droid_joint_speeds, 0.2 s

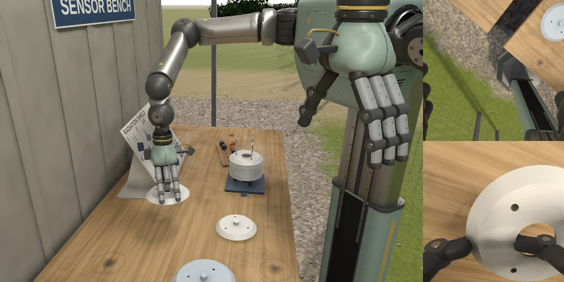R joints 88 41 -115 96 -58 -3 65, 527 -219 132, 3 10 -99, 19 98 10, 37, tips 0 -30 130, 23 97 134, 0 25 131, -23 96 135. L joints 156 51 -140 113 -84 36 -134, 448 353 496, 0 -1 -100, 0 -100 1, 126, tips 0 76 145, 23 -74 147, 0 -74 147, -23 -74 147. Torso joints 939. Base. Camera 801 662 660, -41 -83 -38, -90 44 0

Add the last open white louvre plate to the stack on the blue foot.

[0.38, 0.40, -0.08, 0.81, -0.21, 0.02, -0.99, 0.83, 0.000, 0.000, 0.000, 0.000, 0.000, 0.000, 0.000, 0.007, 0.003, 0.000, 0.000, 0.000, 0.00, 0.00, 0.00, 0.00, 0.00, 0.00, 0.00, 0.00, 0.000, 0.000, 0.000, 0.000, 0.000, 0.000, 0.000, 0.000, 0.000, 0.000, 0.000, 0.000, 0.000, 0.000, 0.000, 0.00]
